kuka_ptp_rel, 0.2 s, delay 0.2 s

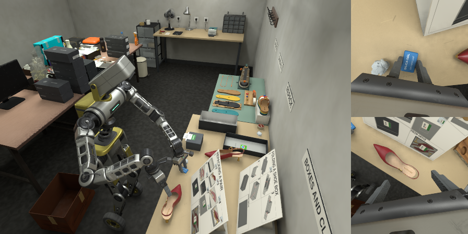R joints 55 51 -40 94 -121 95 -25, 535 -330 231, 34 -1 -94, 74 -61 28, 110. L joints 53 -2 -62 52 -143 73 32, 555 -14 16, 25 -7 -97, -26 -96 1, 36. Torso joints 470. Base. Camera 797 -924 1141, -25 77 -59, 95 30 -1

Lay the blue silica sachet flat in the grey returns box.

R: PTP_REL {A1 0.01, A2 -0.02, A3 -0.01, A4 -0.05, A5 -0.01, A6 -0.01, A7 -0.03}
L: PTP_REL {A1 1.64, A2 0.87, A3 0.96, A4 3.00, A5 1.15, A6 3.86, A7 1.36}
L: GRIP(33.0)
